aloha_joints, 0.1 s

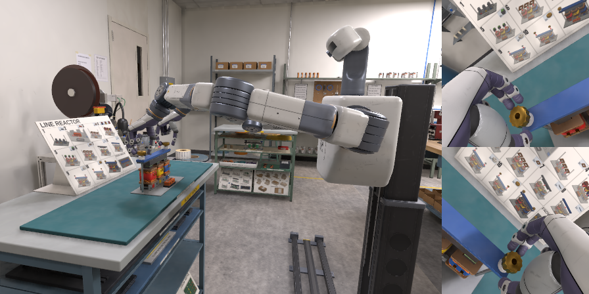R joints 84 19 -62 62 54 -78 27, 745 -120 1029, -1 -2 -100, 99 16 -1, 38, tips 15 20 124, 24 73 125, 6 73 125, -10 41 63, -21 40 56. L joints 103 16 -101 60 76 -66 53, 749 92 1031, 0 0 -100, -100 -7 0, 38, tips 15 -20 124, 24 -73 126, 6 -73 125, -10 -41 63, -21 -40 57. Torso joints 647. Base. Camera 277 977 1223, 20 -96 -18, -98 -21 2
[1.799, 0.282, -1.761, 1.042, 1.320, -1.146, 0.919, 0.40, 0.015, -0.020, 0.124, 0.024, -0.073, 0.126, 0.006, -0.073, 0.125, -0.010, -0.041, 0.063, -0.021, -0.040, 0.057, 1.467, 0.335, -1.084, 1.077, 0.948, -1.359, 0.478, 0.40, 0.015, 0.020, 0.124, 0.024, 0.073, 0.125, 0.006, 0.073, 0.125, -0.010, 0.041, 0.063, -0.021, 0.040, 0.056, 0.647, 0.000, 0.000, 0.000]

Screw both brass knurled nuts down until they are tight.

[1.808, 0.133, -1.808, 0.896, 1.255, -1.381, 1.325, 0.40, 0.015, -0.020, 0.124, 0.024, -0.074, 0.126, 0.006, -0.073, 0.125, -0.010, -0.041, 0.065, -0.021, -0.039, 0.059, 1.461, 0.334, -1.000, 0.942, 1.215, -1.294, -0.109, 0.40, 0.015, 0.020, 0.124, 0.024, 0.073, 0.125, 0.006, 0.073, 0.125, -0.010, 0.040, 0.065, -0.021, 0.039, 0.057, 0.647, 0.000, 0.000, 0.000]
